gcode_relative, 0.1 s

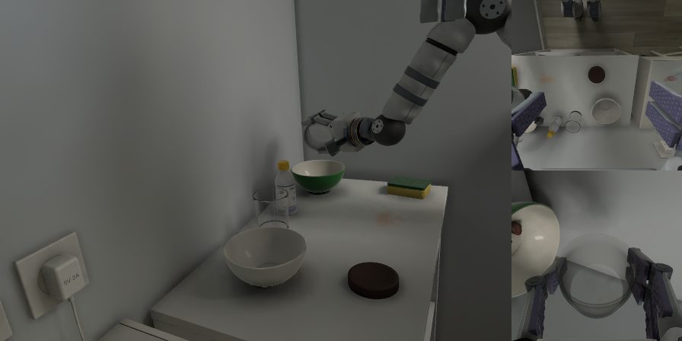R 637 -250 172, 86 -48 -19, 29 15 94, 77. L 328 101 413, 0 0 -100, 0 100 0, 120. Camera 296 672 406, 48 -82 -31, -88 -47 -10

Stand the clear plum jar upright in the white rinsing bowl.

T1 G91 G1 X-6.4 Y21.8 Z2.0 A8.2 B-1.3 C0.4 S72.0
